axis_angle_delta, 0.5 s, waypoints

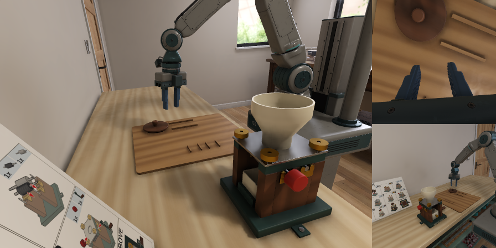R 547 -44 119, 9 0 -100, -89 -45 -8, 40. Base. Camera 667 673 342, -22 -90 -39, -96 26 -6

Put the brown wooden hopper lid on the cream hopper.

position: 6.1 -5.8 -1.4; rotation: 0.04 0.44 -0.90 10.9
base: 0.0 0.0 0.0
